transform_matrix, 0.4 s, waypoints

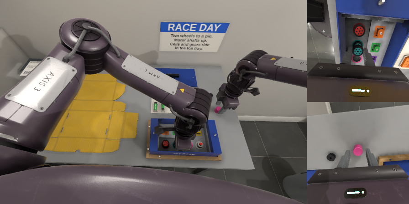R 519 -276 38, 0 0 -100, -100 -9 0, 43. L 316 -74 53, 0 0 -100, 100 8 0, 30. Base. Head 7 57. Camera 126 6 640, 54 7 -84, 12 -99 0
right matrix: 0.085 -0.996 -0.001 0.519 -0.996 -0.085 0.003 -0.276 -0.003 0.000 -1.000 0.038; gripper: 0.043
left matrix: -0.084 0.996 -0.001 0.316 0.996 0.084 0.003 -0.074 0.003 -0.001 -1.000 0.053; gripper: 0.030
base: 0.000 0.000 0.000
head: 0.121 0.994

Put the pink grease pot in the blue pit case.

right matrix: 0.086 -0.996 0.005 0.518 -0.996 -0.086 0.004 -0.276 -0.004 -0.005 -1.000 0.025
left matrix: -0.070 0.998 -0.004 0.316 0.998 0.070 0.000 -0.074 0.001 -0.004 -1.000 0.044; gripper: 0.000
base: 0.001 0.000 0.000
